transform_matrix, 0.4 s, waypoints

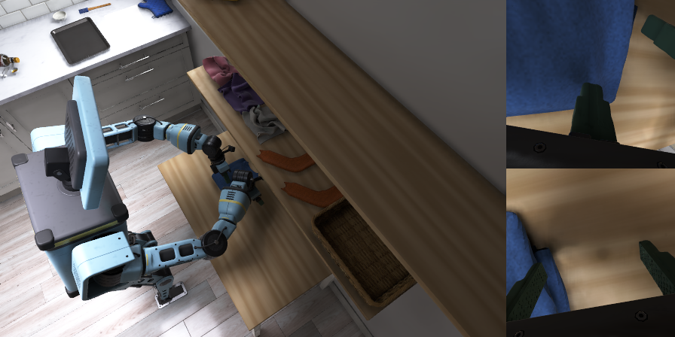R 632 -134 851, 27 -3 -96, 0 -100 3, 100. L 558 -9 866, 5 -44 -90, -2 -90 44, 0. Base. Camera 287 -699 2236, 26 43 -87, 85 -53 -1
right matrix: 0.964 0.004 0.265 0.632 0.013 -0.999 -0.032 -0.134 0.265 0.034 -0.964 0.851; gripper: 0.100
left matrix: 0.999 -0.021 0.045 0.558 0.001 -0.898 -0.440 -0.009 0.050 0.440 -0.897 0.866; gripper: 0.000
base: 0.000 0.000 0.000

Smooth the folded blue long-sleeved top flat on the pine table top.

right matrix: 0.963 0.004 0.269 0.636 0.013 -0.999 -0.031 -0.134 0.268 0.034 -0.963 0.829
left matrix: 0.998 -0.023 0.051 0.561 0.002 -0.897 -0.442 -0.015 0.056 0.442 -0.896 0.840
